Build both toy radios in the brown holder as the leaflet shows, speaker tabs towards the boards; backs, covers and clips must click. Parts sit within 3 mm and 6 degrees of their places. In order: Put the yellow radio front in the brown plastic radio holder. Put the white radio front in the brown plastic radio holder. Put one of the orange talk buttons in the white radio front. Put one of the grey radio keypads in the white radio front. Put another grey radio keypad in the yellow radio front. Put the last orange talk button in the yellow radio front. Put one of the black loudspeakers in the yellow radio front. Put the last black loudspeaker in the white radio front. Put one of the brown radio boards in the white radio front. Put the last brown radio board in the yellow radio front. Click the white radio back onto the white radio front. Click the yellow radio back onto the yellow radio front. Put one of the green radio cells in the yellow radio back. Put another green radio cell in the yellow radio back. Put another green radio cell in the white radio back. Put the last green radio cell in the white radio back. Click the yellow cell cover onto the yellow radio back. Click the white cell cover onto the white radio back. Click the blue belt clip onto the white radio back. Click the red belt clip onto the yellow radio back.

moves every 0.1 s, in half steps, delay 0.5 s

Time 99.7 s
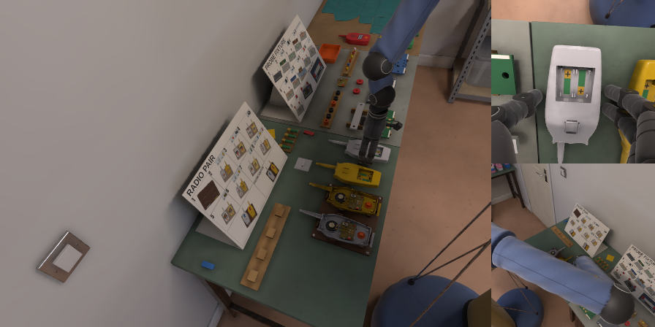C551 R585739443500600500457500410093t500441676i515557678m485557678e644585505

Rt500499500i500495500
Ri500499500
Rt500512499i500494499m500492500
Rt500523497i500486498m500484499
Rt500531494i500479496m500477497
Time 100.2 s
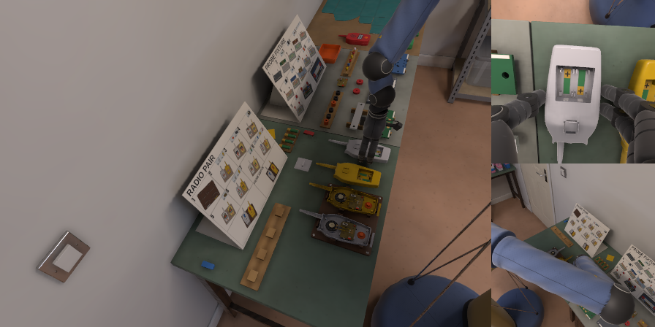C551 R585739443500600500457500410079t500449676i515549678m485551678e644585505

Rt500529494
R500484496t500530493i500477496m500475496
R501460494t500529494
R491440475
R475434440e466490500
R457448405e412508493
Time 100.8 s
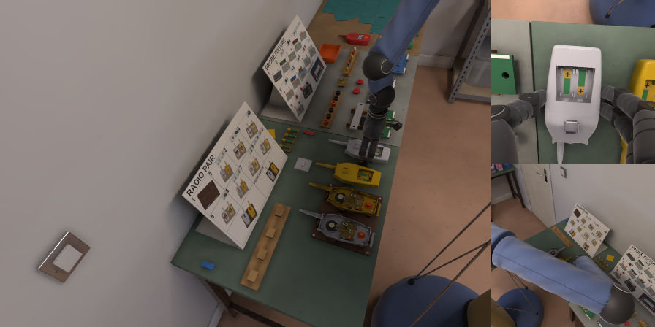C551 R585739443500600500457500410075t500451676i515547678m485550678e644585505

R445470384e372526481
R441488375e352538468
R442494373e349540458
R444494377500498500500e351536448
R446494378e355532441
